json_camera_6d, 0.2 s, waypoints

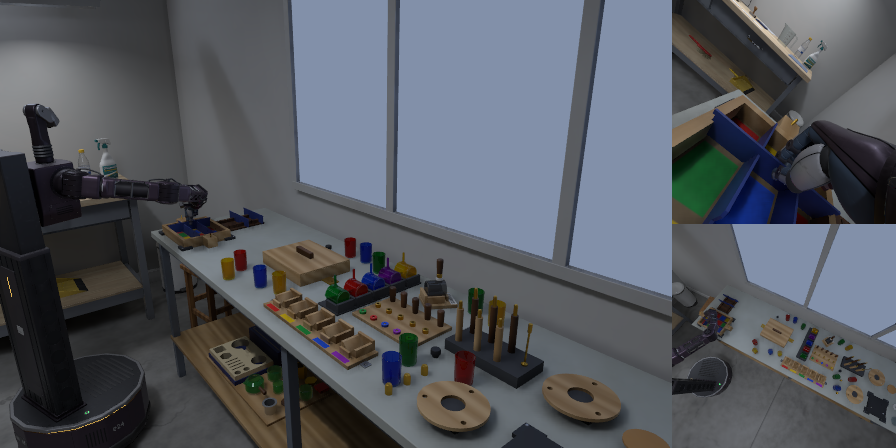R -683 -6 2276, -6 92 40, -58 -35 73, 0, tips 13 35 104, 20 43 106, 5 44 105, -8 34 49, -16 30 47. Base. Camera 732, -2 -95 -31
{"arm": {"position": [-0.683, -0.006, 2.276], "rotation": [-0.812, 0.188, -0.552, -0.581, -0.354, 0.733], "gripper": 0.000, "thumb": [0.013, 0.035, 0.104], "index": [0.020, 0.043, 0.106], "middle": [0.005, 0.044, 0.105], "ring": [-0.008, 0.034, 0.049], "little": [-0.016, 0.030, 0.047]}, "base": [0.000, 0.000, 0.000]}

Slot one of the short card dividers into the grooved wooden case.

{"arm": {"position": [-0.682, 0.003, 2.279], "rotation": [-0.812, 0.195, -0.550, -0.582, -0.351, 0.734], "gripper": 0.000, "thumb": [0.019, 0.070, 0.080], "index": [0.013, 0.021, 0.093], "middle": [0.003, 0.025, 0.093], "ring": [-0.008, 0.034, 0.049], "little": [-0.016, 0.030, 0.048]}, "base": [0.000, 0.000, 0.000]}
